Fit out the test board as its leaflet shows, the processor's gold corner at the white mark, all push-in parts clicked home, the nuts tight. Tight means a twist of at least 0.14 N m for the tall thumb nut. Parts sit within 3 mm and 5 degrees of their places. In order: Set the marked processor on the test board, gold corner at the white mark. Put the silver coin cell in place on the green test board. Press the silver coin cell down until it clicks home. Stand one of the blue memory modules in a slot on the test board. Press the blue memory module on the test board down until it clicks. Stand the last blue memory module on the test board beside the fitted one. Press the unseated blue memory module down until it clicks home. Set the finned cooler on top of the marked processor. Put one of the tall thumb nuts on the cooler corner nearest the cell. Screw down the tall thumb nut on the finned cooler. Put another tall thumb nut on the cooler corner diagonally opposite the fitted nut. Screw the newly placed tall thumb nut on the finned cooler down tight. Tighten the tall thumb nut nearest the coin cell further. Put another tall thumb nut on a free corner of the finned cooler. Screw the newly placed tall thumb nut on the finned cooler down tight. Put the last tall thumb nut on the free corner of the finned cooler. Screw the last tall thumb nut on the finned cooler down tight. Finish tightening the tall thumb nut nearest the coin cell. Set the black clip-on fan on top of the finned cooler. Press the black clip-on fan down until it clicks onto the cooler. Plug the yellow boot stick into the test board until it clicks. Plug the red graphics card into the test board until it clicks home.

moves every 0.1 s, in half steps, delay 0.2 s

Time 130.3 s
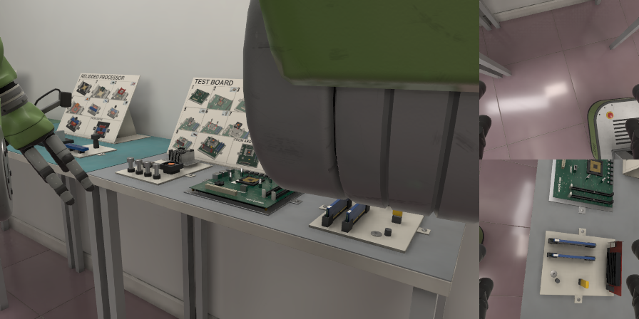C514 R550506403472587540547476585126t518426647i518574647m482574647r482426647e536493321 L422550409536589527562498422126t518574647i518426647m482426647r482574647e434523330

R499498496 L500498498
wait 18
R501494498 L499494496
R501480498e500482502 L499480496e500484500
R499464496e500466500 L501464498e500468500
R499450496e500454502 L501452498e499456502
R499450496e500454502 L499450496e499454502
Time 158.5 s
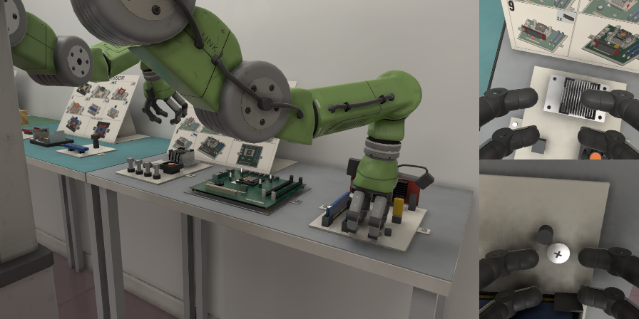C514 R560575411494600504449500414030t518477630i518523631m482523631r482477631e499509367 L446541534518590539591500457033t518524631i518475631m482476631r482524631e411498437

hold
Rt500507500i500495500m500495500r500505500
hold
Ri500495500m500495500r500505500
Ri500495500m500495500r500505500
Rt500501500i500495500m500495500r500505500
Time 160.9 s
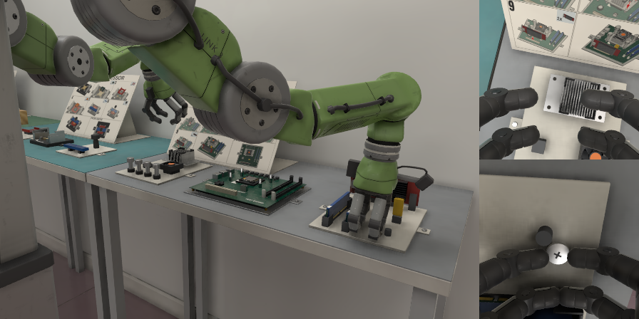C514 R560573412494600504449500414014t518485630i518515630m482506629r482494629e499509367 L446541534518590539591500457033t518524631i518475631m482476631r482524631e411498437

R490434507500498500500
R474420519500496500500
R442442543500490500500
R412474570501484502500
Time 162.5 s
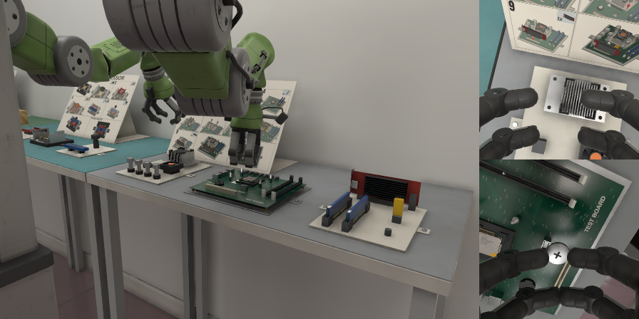C514 R497556463494600501483500401014t518485631i518514630m482506629r482494629e489504389 L446541534518590539591500458033t518524631i518475631m482476631r482524631e411498437

R449534539
R479538515504498502500
R496526501
R502508499
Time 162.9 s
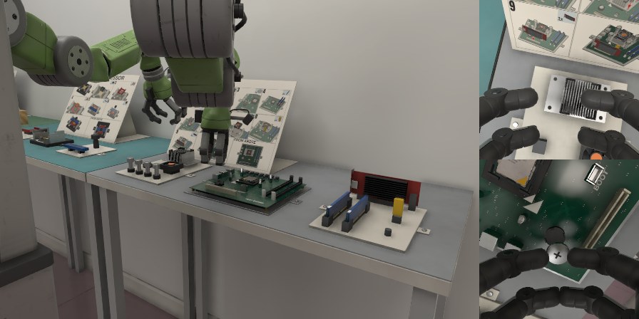C514 R483562475494600500491499400014t518485631i518514630m482506629r482494629e485504398 L446541534518590539591500458033t518524631i518475631m482476631r482524631e411498437

hold
hold
R498512497
R499524496
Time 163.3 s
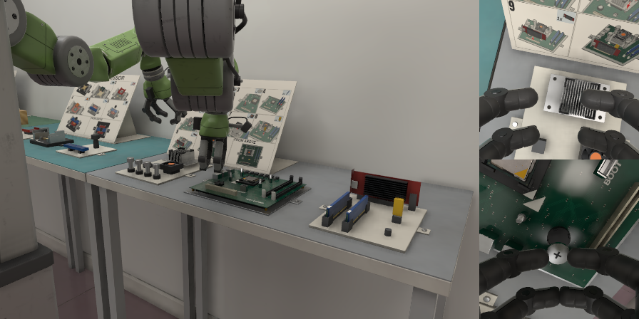C514 R483564475493600501491500400014t518485631i518514630m482506629r482494629e485504397 L446541533518590539591500457033t518524631i518475631m482476631r482524631e411498437

R499528496
R500522497500500500500
R500520497
R500516497
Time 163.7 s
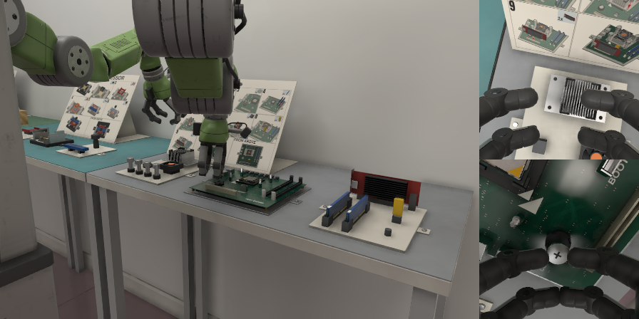C514 R482569475493600501491500400014t518485631i518514630m482506629r482494629e485506397 L446541534518590539591500458033t518524631i518475631m482476631r482524631e411498437

R500508497
R500502497
hold
hold
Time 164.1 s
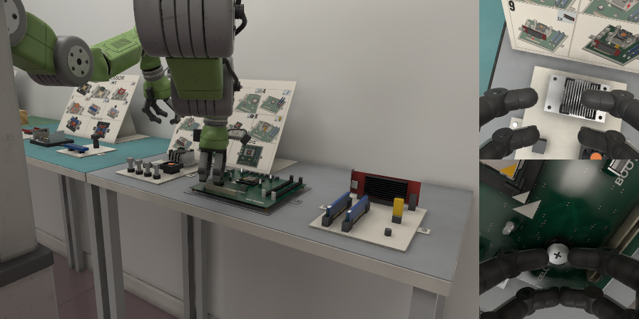C514 R482571475493600501491500400014t518485630i518515630m482506629r482494629e485506397 L446541534518590539591500457033t518524631i518475631m482476631r482524631e411498437

Rt500502499i500497499m500498499r500502499
Rt500499500i500499500m500499500r500501500
Ri500501500m500501500r500499500
Rt500498500i500502500m500502500r500498500
Rt500497500i500503500m500503499r500497499
Rt500496501i500504501m500503500r500497500
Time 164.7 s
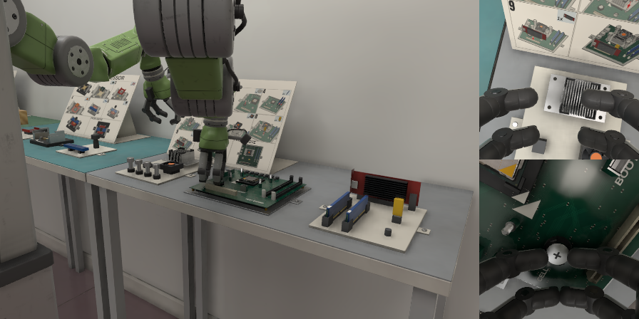C514 R482572475493600501491500400014t518484630i518515630m482507630r482493630e485506397 L446541534518590539591500457033t518524631i518475631m482476631r482524631e411498437

Rt500490501i500511501m500513500r500487500
Rt500490501i500513501m500512501r500488501
Rt500494501m500510501r500490501
Rt500502500i500502500
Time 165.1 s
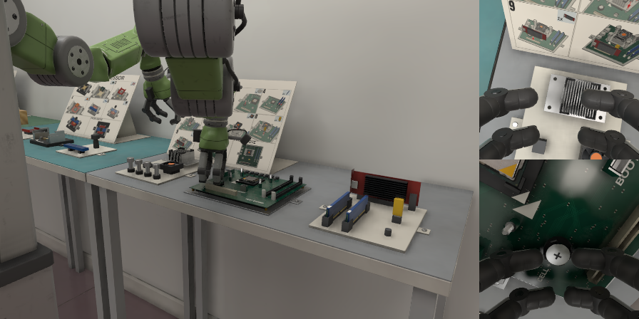C514 R482572475493600501491500400027t518478630i518520630m482514630r482486630e485506397 L446541534518590539591500457033t518524631i518475631m482476631r482524631e411498437

Ri500499501
Rm500501500r500499500
Ri500498501m500501500r500499500
hold
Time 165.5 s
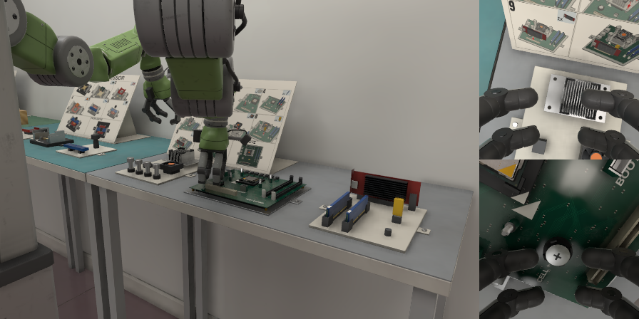C514 R482572475493600501491500400031t518478631i518525631m482522631r482478631e485506397 L446541534518590539591500457033t518524631i518475631m482476631r482524631e411498437

R500500497
Ri500499500
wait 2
R500488497
R500478497
Ri500499500
R502496499
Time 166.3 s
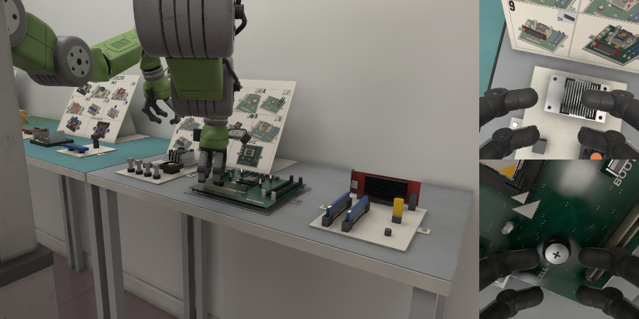C514 R482570475493600501491500400030t518478631i518523631m482522631r482478631e485506397 L446541534518590539591500457033t518524631i518475631m482476631r482524631e411498437

Ri500499500
Rt500505500i500495500m500495500r500505500
Ri500495500
Ri500495500m500495500r500505500
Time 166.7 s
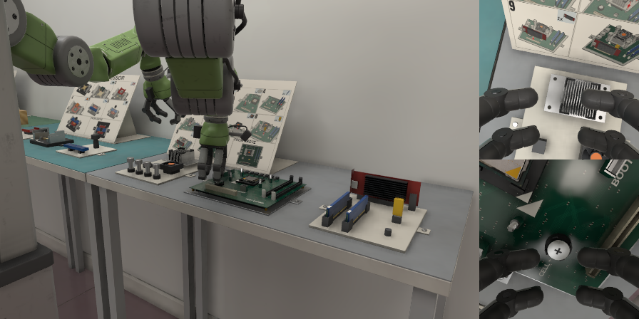C514 R483569475493600501491500400027t518479631i518522631m482521631r482479631e485506397 L446541534518590539591500457033t518524631i518475631m482476631r482524631e411498437

Rt500503500i500495500m500495500r500505500
Ri500495500m500495500r500505500
Rt500503500i500495500m500495500r500505500
Rt500503500i500495500m500495500r500505500
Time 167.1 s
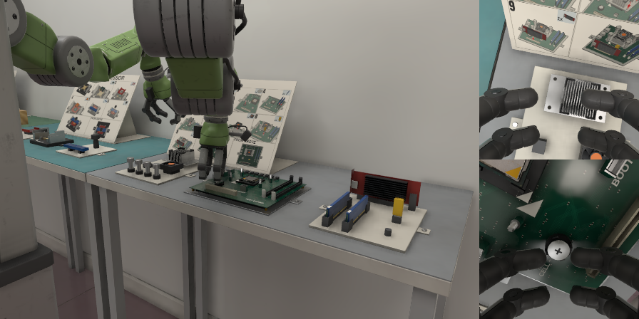C514 R483569475493600501491500400017t518483631i518516631m482516631r482484631e485506397 L446541534518590539591500457033t518524631i518475631m482476631r482524631e411498437

Rt500504500i500495500m500495500r500505500
Rt500504500i500495500m500495500r500505500
Rt500504500i500495500m500495500r500505500
Rt500504500i500495500m500495500r500505500
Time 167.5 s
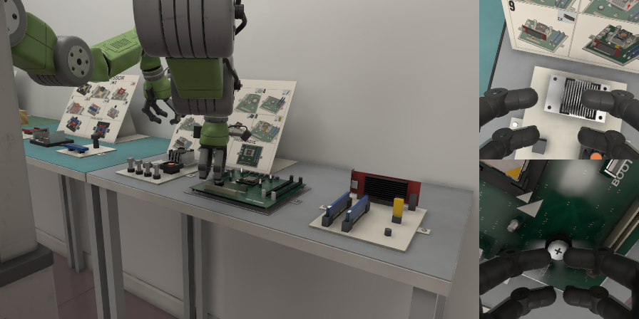C514 R483569475493600501491500400006t518488631i518510631m482509631r482491631e485506397 L446541534518590539591500457033t518524631i518475631m482476631r482524631e411498437

Rt500504500i500496500
R500502497t500504500
R500508497t500505500
R500512497t500502498i500495497m500494497r500506497
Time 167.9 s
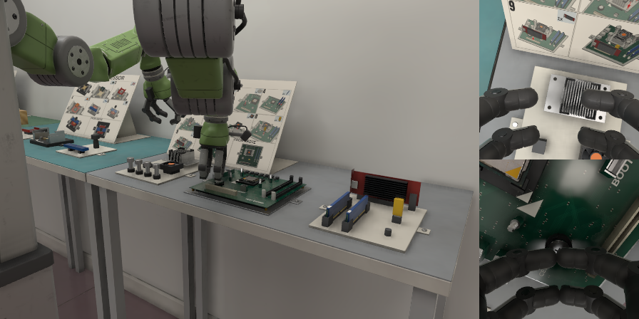C514 R483569475493600501491500400000t518492631i518506631m482507632r482493632e485506397 L446541534518590539591500457033t518524631i518475631m482476631r482524631e411498437

R500512497
R500514497t500503498i500492496m500492496r500508496
R500518497t500507496i500488493m500487492r500513492
R500522497t500510495i500484491m500483488r500517488
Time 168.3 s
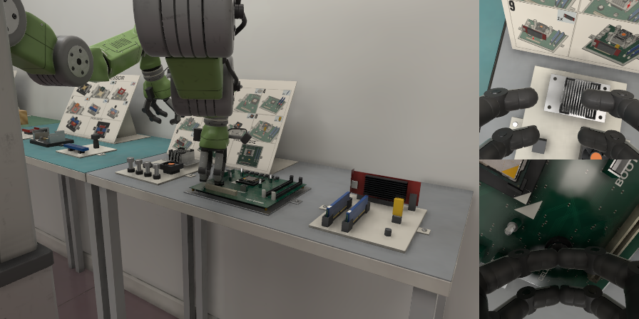C514 R483571475493600501491500400000t518493629i518505630m482506631r482494631e485506398 L446541533518590539591500457033t518524631i518475631m482476631r482524631e411498437

R499526496t500509495
R499528496
hold
R501516494
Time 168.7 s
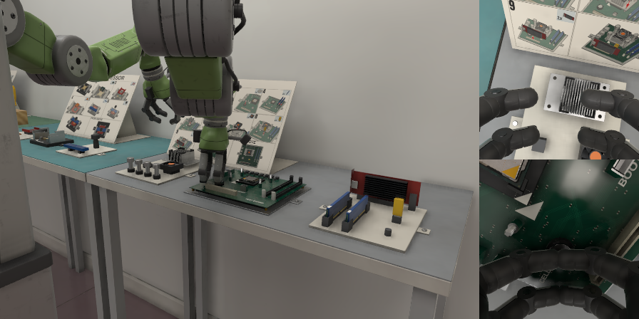C514 R483572476494600502491501400000t518495628i518505628m482506631r482494631e485506398 L446541533518590539591500457033t518524631i518475631m482476631r482524631e411498437

R501500494
R501472494e502504496 Le499488498
R499438496
R499424496
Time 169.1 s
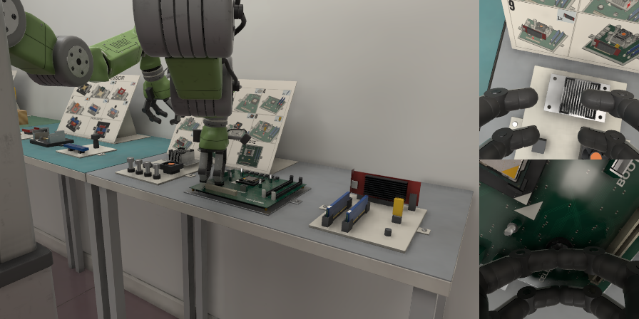C514 R483570475494600501491500400000t518494630i518504630m482506631r482495631e485507398 L446541534518591539591500457033t518524631i518475631m482476631r482524631e411497437

R498438494
R498460494
hold
R502496499
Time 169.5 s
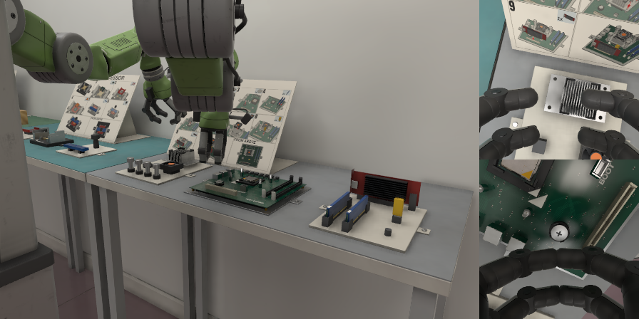C514 R482557475493600501491501400000t518494630i518504630m482506631r482494631e485504398 L446541533518590539591500457033t518524631i518475631m482476631r482524631e411496436

hold
Rt500505497i500491495m500489493r500511493
Rt500500499i500497498m500495497r500505497
Rt500500499i500499499m500496497r500504497
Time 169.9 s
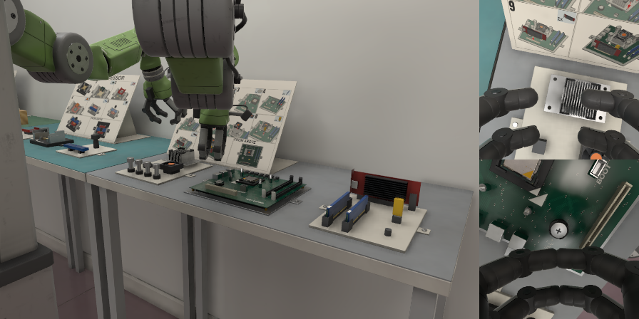C514 R483557475493600501491500400000t518494630i518504630m482506631r482494631e485504398 L446541534518590539591500457033t518524631i518475631m482476631r482524631e411496437

Rt500500499m500497497r500503497
hold
R500500497
Rm500497498r500503498
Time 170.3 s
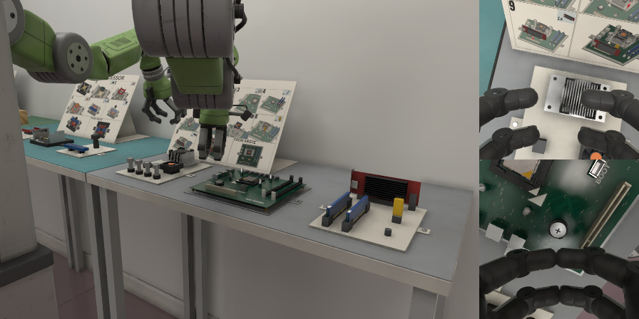C514 R483557475493600501491500400000t518492630i518505630m482506631r482494631e485504398 L446541534518590539591500457033t518524631i518475631m482476631r482524631e411496436

hold
hold
Lt500506506i500495506m500494506r500506506
Lt500519514i500479515m500479515r500521515
Lt500533515i500462516m500462516r500538516
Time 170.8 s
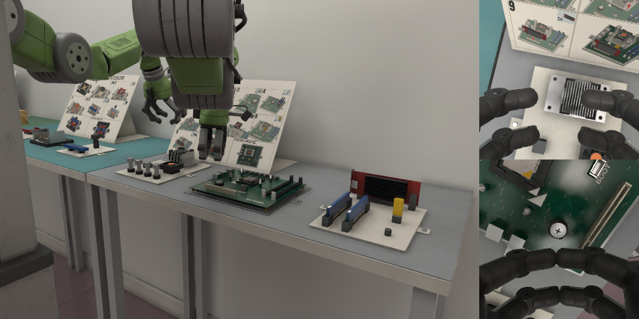C514 R483557475493600501491500400000t518492630i518505630m482506630r482494630e485504398 L446541534518590539591500457035t518525632i518474632m482475632r482526632e411496436

Lt500540509i500458509m500458509r500542509
Rm500498498r500502498 Lt500531503m500470502
Lt500518499i500486499r500514499
hold
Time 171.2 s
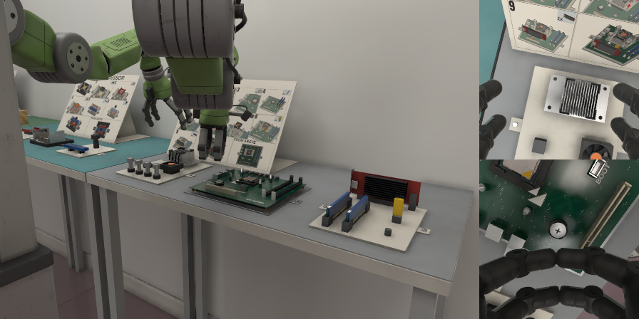C514 R483557475493600501491500400000t518492630i518505630m482506630r482494630e485504398 L446541534518590539591500457121t518568648i518430647m482430647r482570647e411496436

hold
Rm500498499r500502499
Rt500494506i500506507m500504504r500496504
Rt500476516i500528518m500528518r500472518
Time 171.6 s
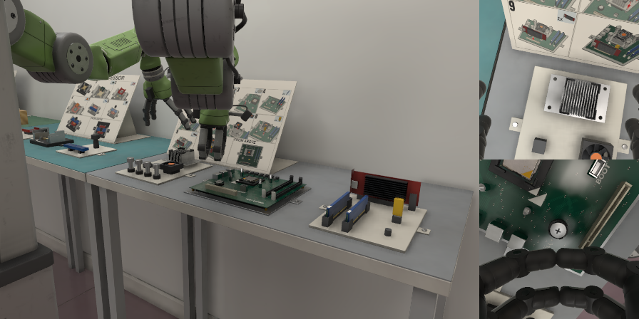C514 R483557475493600501491500400000t518492630i518505630m482506630r482494630e485504398 L446541534518590539591500457126t518574646i518426647m482426647r482574647e411496436

Rt500453519i500550519m500550520r500450520
Rt500446511i500561510m500562511r500438511
Rt500458501i500543500m500543500r500457500
Ri500524496m500525496r500475496
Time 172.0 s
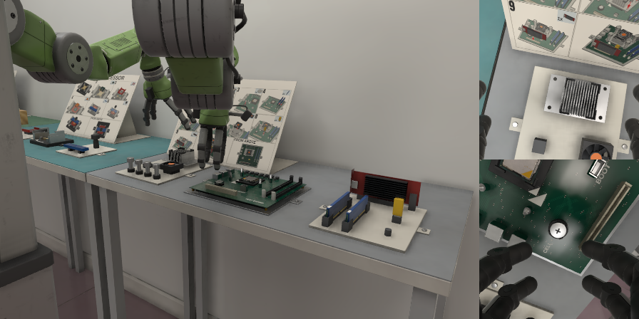C514 R483557475493600501491500400085t518448650i518549651m482551651r482449651e485504398 L446541534518590539591500457126t518574646i518426647m482426647r482574647e411496436

Rt500491497i500510497m500509497r500491497
hold
R502498496t500504499i500499499m500497499r500503499 Lt500496500i500503500m500503500r500497500
R505498494500498500500t500513500i500492500m500491500r500509500 Lt500491500i500508500m500509500r500492500
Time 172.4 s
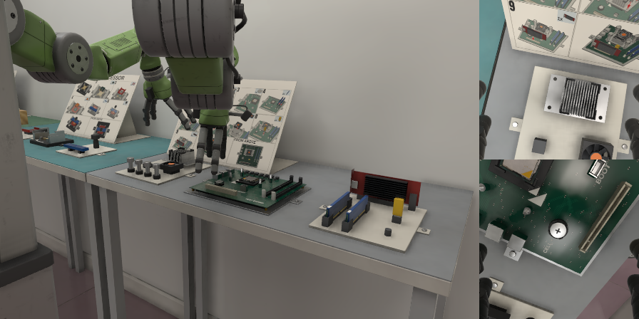C514 R483557475493600501491500400126t518426647i518574647m482575647r482425647e485504398 L446541534518590539591500457126t518574646i518426647m482426647r482574647e411496436

R510498490500494500500t500514500i500489500m500488500r500512500 Lt500488500i500512500m500512500r500488500
R515498487500492500500t500510500i500489500m500489500r500511500 Lt500489500i500511499m500510499r500489499
R521498485500492500500t500506500i500490500m500489500r500511500 Lt500492500i500511499m500510499r500489499
R528498480500490497500t500504500i500490500m500489500r500511500 Lt500494500i500511500m500510500r500489500
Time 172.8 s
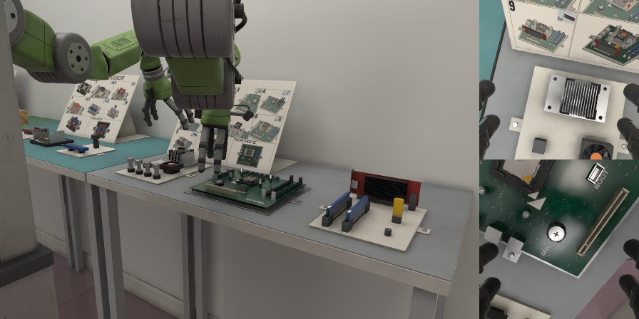C514 R484557474493600500495500400107t518440647i518563647m482563647r482437647e486504397 L446541534518590539591500457108t518562647i518438647m482438647r482562647e411496436

R531498478500486497500t500504500i500490500m500489500r500511500 Lt500495500i500512500m500512500r500487500
R538498473500484500500t500504500i500490500m500489500r500511500 Lt500495500i500513500m500512500r500487500
R544498472500482500500t500506500i500490500m500489500r500511500 Lt500493500i500505500m500510500r500495500
R546498468499480498500t500507500i500489500m500489500r500511500 Lt500492500i500505500m500505500r500495500
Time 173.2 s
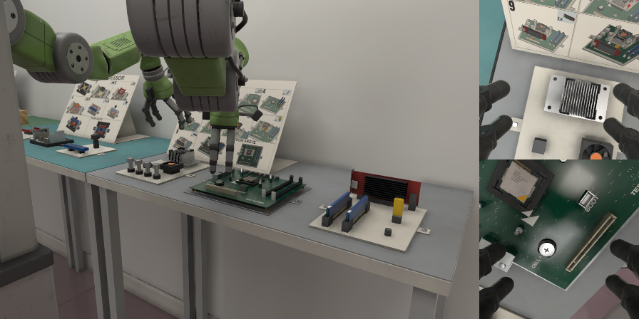C514 R491556470494600500504500400089t518446647i518551647m482550647r482450647e488504393 L446541534518590539591500457087t518555647i518452646m482451647r482548646e411496436

R547498466500480497500t500508500i500489500m500489500r500511500 Lt500491500i500503500m500503500
R548498468500480497500t500508500i500489500m500488500r500512500 Lt500502500i500504500m500503500r500496500
R548498468500478497500t500509500i500488500m500488500r500512500 Lt500499500i500510499m500510499r500490499
R548498468499478498500t500508500i500488500m500488500r500512500 Lt500498500i500501500m500501500r500499500
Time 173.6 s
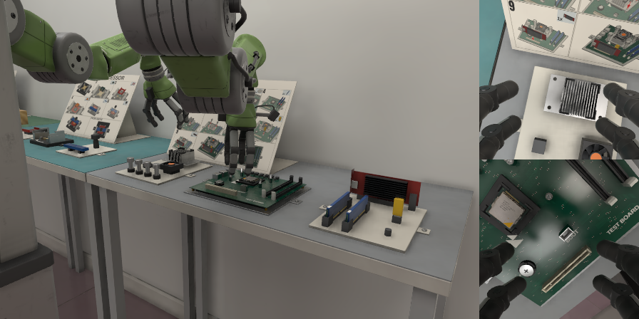C514 R501556463495600500519501402068t518455647i518539647m482537647r482463647e490504388 L446541534518590539591500457074t518546647i518457646m482456647r482543646e411496436

R548498468499478498500t500511500i500487500m500487500r500513500 Lt500495500r500502500
R550498467500478497500t500512500i500487500m500487500r500513500 Lt500496500
R549498465500480497500t500512500i500488500m500494500r500506500
R547498466500480497500t500512500i500493500m500494500r500506500 Li500499500
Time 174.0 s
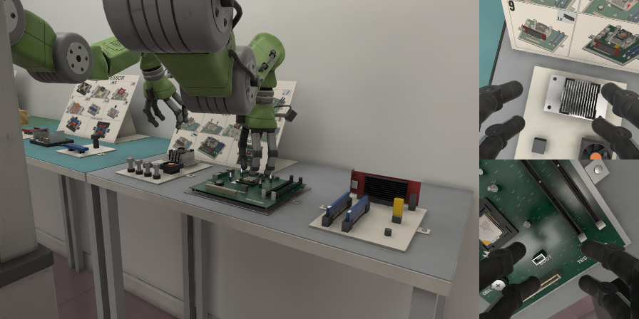C514 R512556457496600499535500406041t518467647i518524647m482523647r482477647e493504384 L446541534518590539591500457070t518544647i518458646m482458647r482542646e411496437

R548498468500478497500t500512500i500496500 Li500499500
R548498468499478498500t500504499i500492498m500491498r500509498
R548496468500480500500t500502500i500499500m500499500r500501500
R547498466502480499500t500502500i500497499m500497499r500502499
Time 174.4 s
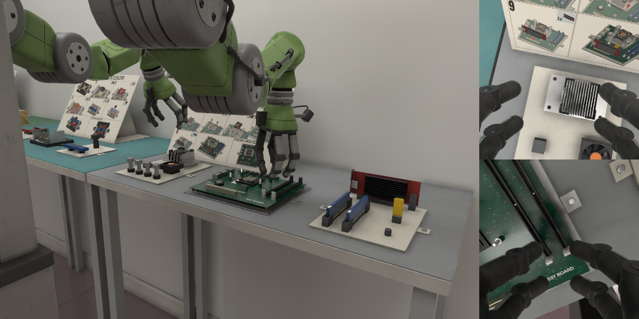C514 R523556450498600499550500413019t518481647i518516647m482516647r482484647e494503380 L446541534518590539591500457070t518543647i518458646m482458647r482543646e411496437

R549498465500478497500t500504500i500503500m500503500r500497500
R547498466500478497500t500503500i500502500m500502500
R548498468500480497500
R548498468500480497500
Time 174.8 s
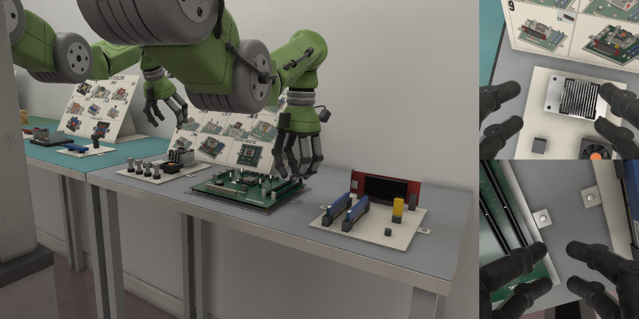C514 R533555443498600499563501422016t518483646i518516646m482516646r482484646e496502377 L446541534518590539591500457070t518543647i518457646m482458647r482543646e411496437

R548498468502478499500
R546498468500480500500
R542500470499480498500
R538502473500480497500
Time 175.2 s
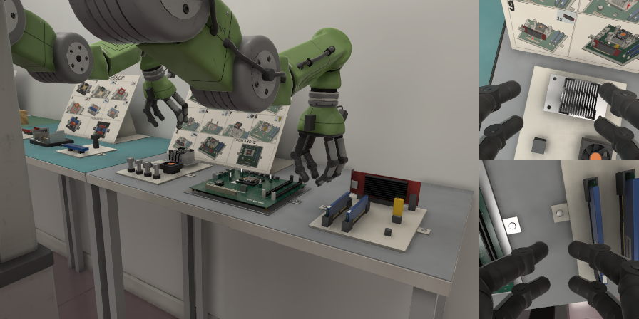C514 R544555437499600500574501433017t518483647i518516647m482516646r482483646e498501375 L446541534518590539591500457070t518543647i518457646m482458647r482543646e411496437

R531506478502482499500
R523512484502490499500
R515516490
R507516493
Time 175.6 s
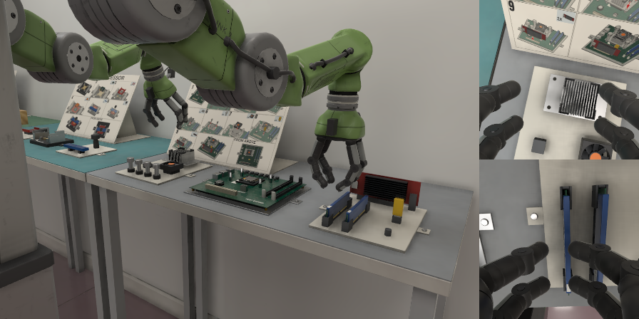C514 R551557432500600500582501442017t518483647i518516647m482516646r482483646e500501374 L446541534518590539591500457070t518543647i518457646m482458647r482543646e411496437

R502512496
hold
R499500498
hold
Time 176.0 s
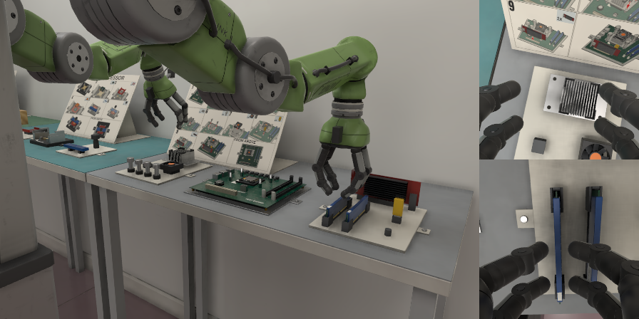C514 R552560431500600501582500442017t518483647i518516647m482516646r482483646e500502374 L446541534518590539591500457070t518543647i518457646m482458647r482543646e411496437

hold
hold
R499500498
R498500501 L500498497
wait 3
R499510498500498500500
R496522498
